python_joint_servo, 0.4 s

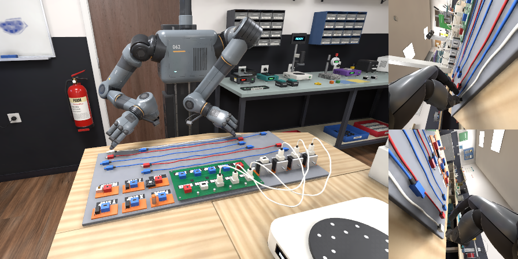R joints -24 41 -25 129 -43 -85 46, 386 -387 50, 3 -71 -71, 93 -24 28, 10, tips 17 28 123, 25 65 125, 6 44 75, -13 40 67. L joints 105 13 -127 125 72 -105 140, 394 114 36, 4 71 -70, -94 -22 -28, 0, tips 17 -38 124, 24 -56 125, 6 -44 75, -13 -40 67. Torso joints 688. Base. Camera 1197 -302 444, -88 26 -41, 29 96 -1
right.servo_j([-0.423, 0.720, -0.438, 2.254, -0.754, -1.476, 0.802])
right.gripper.move(0.010)
right.move_thumb(0.017, 0.028, 0.123)
right.move_index(0.025, 0.065, 0.125)
right.move_middle(0.006, 0.044, 0.075)
right.move_ring(-0.013, 0.040, 0.067)
left.servo_j([1.825, 0.233, -2.212, 2.179, 1.253, -1.831, 2.446])
left.gripper.move(0.000)
left.move_thumb(0.017, -0.038, 0.124)
left.move_index(0.024, -0.056, 0.125)
left.move_middle(0.006, -0.044, 0.075)
left.move_ring(-0.013, -0.040, 0.067)
torso.move(0.688)
base.move(0.000, 0.000, 0.000)

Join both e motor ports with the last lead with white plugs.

right.servo_j([-0.427, 0.719, -0.442, 2.240, -0.761, -1.465, 0.814])
right.move_thumb(0.016, 0.027, 0.123)
right.move_index(0.025, 0.065, 0.124)
left.servo_j([1.801, 0.217, -2.233, 2.156, 1.235, -1.820, 2.454])
left.gripper.move(0.004)
left.move_thumb(0.017, -0.030, 0.124)
left.move_index(0.025, -0.063, 0.125)
left.move_ring(-0.013, -0.041, 0.067)
